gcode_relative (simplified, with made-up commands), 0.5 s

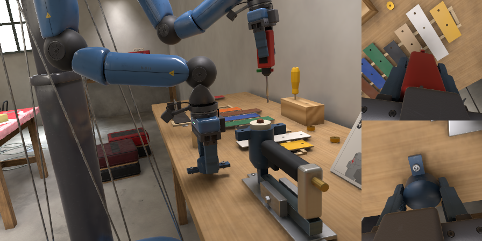R 379 -188 38, 0 0 -100, 37 -93 0, 53. L 543 83 278, 11 -5 -99, -41 -91 0, 46. Base. Camera 483 -848 328, -23 94 -25, 97 21 -11

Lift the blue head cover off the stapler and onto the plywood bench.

T1 G91 G1 X0.9 Y-0.3 Z-9.6 A0.0 B0.0 C0.0 S43.6
T2 G91 G1 X0.0 Y0.0 Z0.0 A0.0 B0.0 C0.0 S36.4
